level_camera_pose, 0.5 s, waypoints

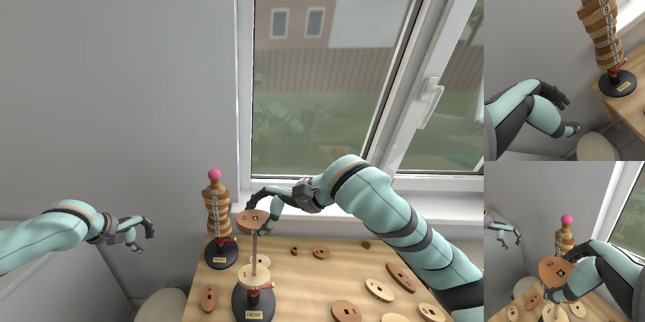R 29 273 268, -58 79 -18, -31 -1 95, 56, tips 14 6 105, 17 75 105, 4 74 105. L -278 405 313, 21 98 -1, -4 0 -100, 34, tips 13 -16 104, 18 -63 105, 4 -63 105. Base. Head 3 18. Camera 629, 0 43 90, 100 1 0
R507568317442579482469499595056t500500500i500500500m500500500 L430601328521598499496500400034t500500500i500500500m500500500 B500500500 E500500

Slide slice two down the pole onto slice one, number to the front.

R507578317442579482469499595041t500519498i500486499m500497499 Li500501500
